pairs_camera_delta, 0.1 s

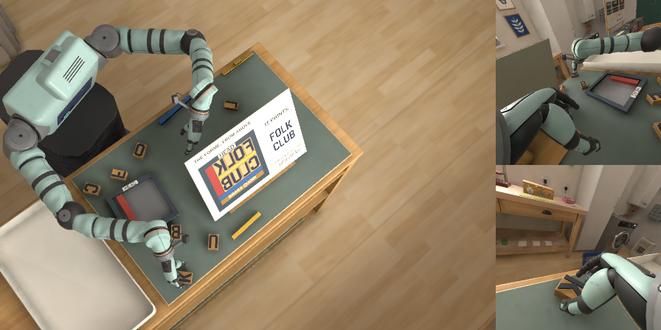R -209 363 1743, 40 35 85, -11 94 -33, 31, tips 12 9 104, 13 69 105, 5 37 63. L -210 -73 1779, -46 38 80, -22 -92 32, 41, tips 13 -2 104, 13 -76 105, 5 -36 62. Base. Camera 1814, 6 -34 -94

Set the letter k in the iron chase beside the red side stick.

R: position x=+0 y=+3 z=+6 rotation rx=+0.0 ry=+0.1 rz=+0.0 grip=-7 thumb thumb_x=+0 thumb_y=+6 thumb_z=+0 index index_x=+0 index_y=-5 index_z=+0 middle middle_x=+0 middle_y=+0 middle_z=+0 | L: position x=+0 y=+0 z=+0 grip=-1 thumb thumb_x=+0 thumb_y=+0 thumb_z=+0 index index_x=+0 index_y=+0 index_z=+0 middle middle_x=+0 middle_y=+0 middle_z=+0 | base forward=+0 left=+0 turn_left=+0.0
